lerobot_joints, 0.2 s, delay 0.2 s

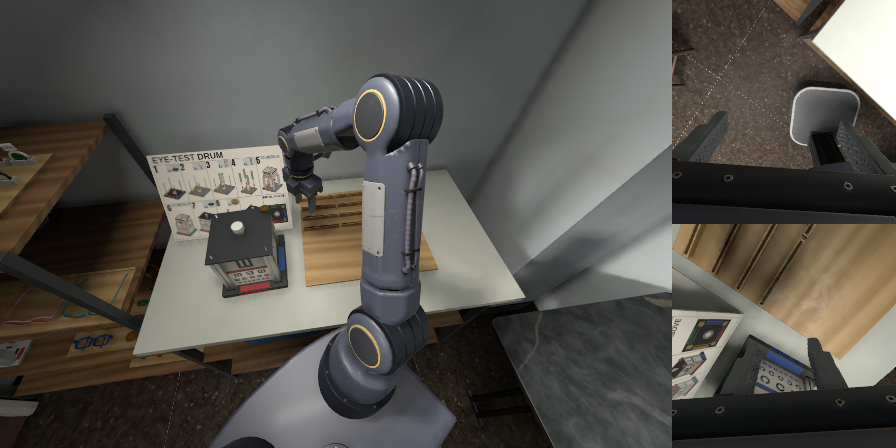R joints 7 26 -7 94 -20 57 82, 474 -331 1036, 0 0 -100, -99 -10 0, 46. L joints 5 9 -1 90 -20 79 -2, 423 331 1174, 0 0 -100, 0 -100 0, 110. Torso joints 596. Base. Head -42 52. Camera 28 -51 1603, 46 -41 -79, -67 -74 0
{"right_j1.pos": 6.5, "right_j2.pos": 26.0, "right_j3.pos": -6.6, "right_j4.pos": 93.5, "right_j5.pos": -19.8, "right_j6.pos": 57.4, "right_j7.pos": 81.9, "right_grip.pos": 42, "left_j1.pos": 4.6, "left_j2.pos": 9.4, "left_j3.pos": -1.2, "left_j4.pos": 90.2, "left_j5.pos": -20.0, "left_j6.pos": 78.9, "left_j7.pos": -2.2, "left_grip.pos": 100, "t1.pos": 595.7, "forward.pos": 0.0, "left.pos": 0.0, "turn_left.pos": 0.0, "pan.pos": -42.2, "tilt.pos": 52.0}

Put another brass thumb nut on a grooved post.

{"right_j1.pos": 27.2, "right_j2.pos": 23.7, "right_j3.pos": 0.1, "right_j4.pos": 98.6, "right_j5.pos": -23.5, "right_j6.pos": 50.6, "right_j7.pos": 31.3, "right_grip.pos": 42, "left_j1.pos": 4.6, "left_j2.pos": 9.5, "left_j3.pos": -1.2, "left_j4.pos": 90.2, "left_j5.pos": -20.1, "left_j6.pos": 78.9, "left_j7.pos": -2.1, "left_grip.pos": 100, "t1.pos": 595.7, "forward.pos": 0.0, "left.pos": 0.0, "turn_left.pos": 0.0, "pan.pos": -42.2, "tilt.pos": 52.0}
